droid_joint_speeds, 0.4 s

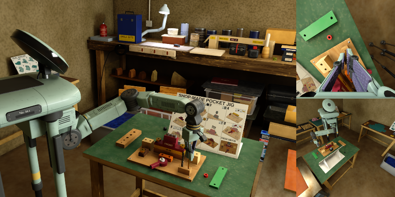R joints 9 109 89 75 72 96 17, 621 -439 962, 0 0 -100, -98 21 0, 5. Torso joints 618. Base. Camera -328 -1102 1691, 66 66 -36, 72 -70 2

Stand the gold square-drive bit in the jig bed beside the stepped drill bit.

[0.00, -0.01, 0.01, 0.01, 0.00, -0.01, 0.00, 1.00, 0.000, 0.000, 0.000, 0.000]
